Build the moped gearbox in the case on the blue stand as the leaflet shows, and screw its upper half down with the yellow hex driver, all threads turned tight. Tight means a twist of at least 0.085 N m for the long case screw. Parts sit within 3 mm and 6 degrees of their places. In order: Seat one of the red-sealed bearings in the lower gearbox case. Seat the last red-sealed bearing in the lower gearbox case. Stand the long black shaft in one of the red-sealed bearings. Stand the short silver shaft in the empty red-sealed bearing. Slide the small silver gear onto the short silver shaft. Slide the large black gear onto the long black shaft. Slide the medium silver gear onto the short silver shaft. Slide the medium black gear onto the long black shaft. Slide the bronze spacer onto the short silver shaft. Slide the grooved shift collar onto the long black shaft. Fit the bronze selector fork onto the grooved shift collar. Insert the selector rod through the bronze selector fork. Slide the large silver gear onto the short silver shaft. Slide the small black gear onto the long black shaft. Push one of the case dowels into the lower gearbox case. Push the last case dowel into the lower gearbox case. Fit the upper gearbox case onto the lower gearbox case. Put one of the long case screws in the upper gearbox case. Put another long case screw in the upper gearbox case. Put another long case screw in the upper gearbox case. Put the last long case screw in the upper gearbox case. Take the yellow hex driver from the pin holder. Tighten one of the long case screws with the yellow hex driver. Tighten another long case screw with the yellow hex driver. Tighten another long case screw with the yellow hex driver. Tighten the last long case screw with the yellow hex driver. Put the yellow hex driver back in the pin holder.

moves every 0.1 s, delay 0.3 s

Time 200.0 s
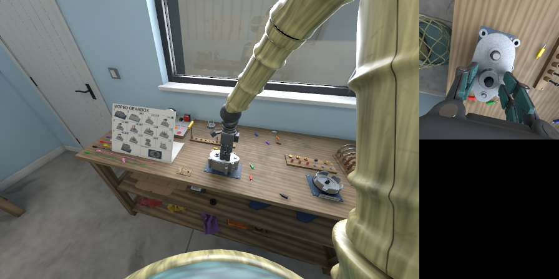C538 R520624379499600501529500596054e548469311

R506479521
R511491536e512509514
R514503547500499500500e512518528
R514513550e509524534
R513518547e506527534
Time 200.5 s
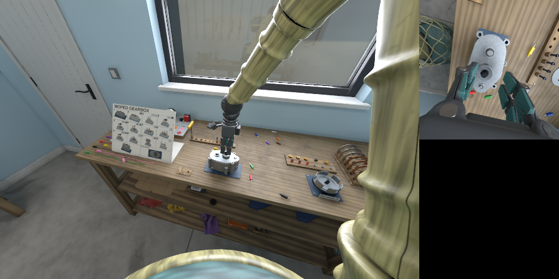C538 R522614386499600501529499596054e552469311

R513520546501499499500e505529534
R513521546e505530533
R513522545501499500500
R511521540501499500500
R508517528
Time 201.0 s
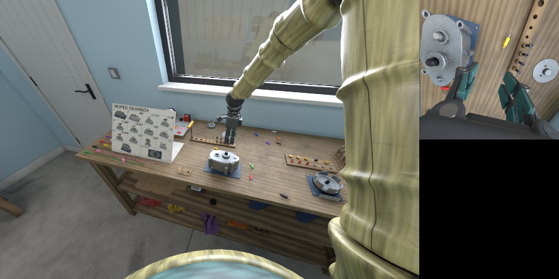C538 R530622411499600500528500596054e557484329

R504513516
R501507506
R500502501
hold
hold
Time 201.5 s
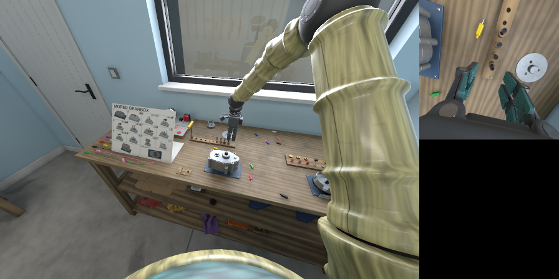C538 R535632427499600500527500596054e558494339

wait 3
R500500499
hold
hold
R500504500500500500472
R500509499
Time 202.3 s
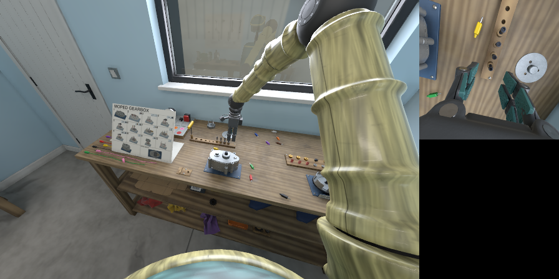C538 R535632427499600501527499596054e558494339

R500512499
R499510500
R499506500
hold
hold
